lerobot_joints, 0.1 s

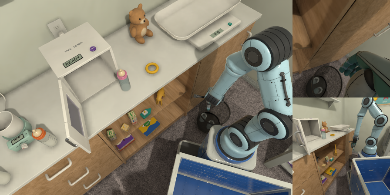R joints -47 -9 44 139 68 -30 -24, 509 153 594, -9 -11 -99, 100 -4 -8, 80, tips 18 7 148, 25 104 149, 5 104 149, -15 105 145, -33 108 129. Camera -146 290 1720, 45 21 -87, 29 -95 -7
{"j1.pos": -46.5, "j2.pos": -9.0, "j3.pos": 43.6, "j4.pos": 138.8, "j5.pos": 68.2, "j6.pos": -29.8, "j7.pos": -23.7, "grip.pos": 70, "thumb_x.pos": 18.0, "thumb_y.pos": 6.8, "thumb_z.pos": 147.9, "index_x.pos": 25.3, "index_y.pos": 104.4, "index_z.pos": 149.4, "middle_x.pos": 4.7, "middle_y.pos": 104.2, "middle_z.pos": 149.0, "ring_x.pos": -14.6, "ring_y.pos": 105.1, "ring_z.pos": 144.5, "little_x.pos": -32.8, "little_y.pos": 107.6, "little_z.pos": 129.4}

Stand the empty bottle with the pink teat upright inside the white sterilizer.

{"j1.pos": -62.0, "j2.pos": -19.4, "j3.pos": 41.7, "j4.pos": 142.9, "j5.pos": 83.1, "j6.pos": -35.8, "j7.pos": -29.1, "grip.pos": 70, "thumb_x.pos": 18.1, "thumb_y.pos": 6.6, "thumb_z.pos": 147.9, "index_x.pos": 25.3, "index_y.pos": 104.6, "index_z.pos": 149.4, "middle_x.pos": 4.8, "middle_y.pos": 104.4, "middle_z.pos": 149.1, "ring_x.pos": -14.6, "ring_y.pos": 104.8, "ring_z.pos": 144.4, "little_x.pos": -32.8, "little_y.pos": 107.7, "little_z.pos": 129.4}
